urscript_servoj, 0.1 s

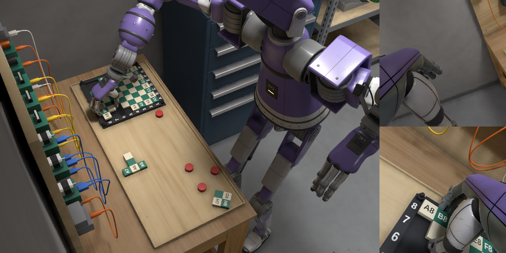R joints 103 82 -122 102 45 -30 63, 432 -433 40, -3 4 -100, 98 -20 -3, 51, tips 15 14 124, 24 79 125, 7 79 125, -11 43 56. L joints 84 108 -27 124 106 -85 24, 302 384 433, 0 0 -100, -100 0 0, 96, tips 15 12 123, 21 -106 124, 4 -106 125, -13 -107 122. Torso joints 498. Base. Camera 914 570 1260, -42 -47 -77, -76 65 2
servoj([1.8034, 1.4373, -2.1207, 1.7826, 0.7818, -0.5304, 1.0919]) # right
rq_move(121) # right
set_thumb([0.015, 0.014, 0.124]) # right
set_index([0.024, 0.079, 0.125]) # right
set_middle([0.007, 0.079, 0.125]) # right
set_ring([-0.011, 0.043, 0.056]) # right
servoj([1.4594, 1.8883, -0.4652, 2.1603, 1.8451, -1.4865, 0.4267]) # left
rq_move(0) # left
set_thumb([0.015, 0.012, 0.123]) # left
set_index([0.021, -0.106, 0.124]) # left
set_middle([0.004, -0.106, 0.125]) # left
set_ring([-0.013, -0.107, 0.122]) # left
set_torso([0.498])
set_base([0.000, 0.000, 0.0000])

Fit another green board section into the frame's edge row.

servoj([1.8237, 1.4555, -2.1086, 1.8012, 0.8174, -0.5552, 1.0511]) # right
rq_move(159) # right
set_thumb([0.016, 0.029, 0.122]) # right
set_index([0.023, 0.072, 0.124]) # right
set_middle([0.006, 0.072, 0.123]) # right
set_ring([-0.010, 0.043, 0.056]) # right
